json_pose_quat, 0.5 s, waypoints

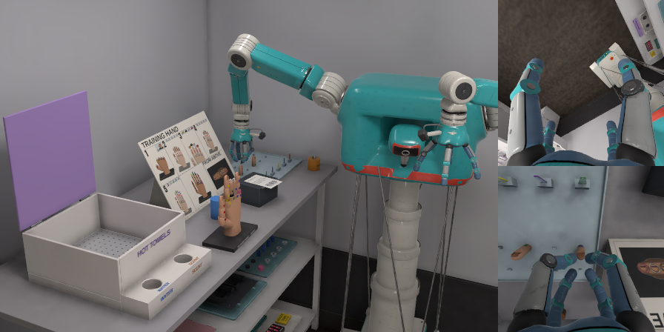R -97 -638 75, 2 -1 -100, 65 -76 2, 21, tips 0 -17 123, 17 0 124, 0 17 123, -18 0 123. L 488 147 349, 0 0 -100, 0 -100 0, 126, tips 0 73 123, 73 0 123, 0 -73 123, -73 0 123. Base. Camera 2021 205 921, -87 -33 -36, -36 93 0
{"right": {"position": [-0.097, -0.638, 0.075], "rotation": [0.009, 0.939, 0.344, 0.008], "gripper": 0.021, "thumb": [0.000, -0.017, 0.123], "index": [0.017, 0.000, 0.124], "middle": [0.000, 0.017, 0.123], "ring": [-0.018, 0.000, 0.123]}, "left": {"position": [0.488, 0.147, 0.349], "rotation": [0.000, 1.000, 0.000, -0.001], "gripper": 0.126, "thumb": [0.000, 0.073, 0.123], "index": [0.073, 0.000, 0.123], "middle": [0.000, -0.073, 0.123], "ring": [-0.073, 0.000, 0.123]}, "base": [0.000, 0.000, 0.000]}

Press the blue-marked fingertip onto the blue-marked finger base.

{"right": {"position": [-0.097, -0.638, 0.037], "rotation": [0.009, 0.936, 0.353, 0.005], "gripper": 0.027, "thumb": [0.000, -0.020, 0.123], "index": [0.020, 0.000, 0.124], "middle": [0.000, 0.020, 0.123], "ring": [-0.020, 0.000, 0.123]}, "left": {"position": [0.489, 0.147, 0.350]}, "base": [0.000, 0.000, 0.001]}
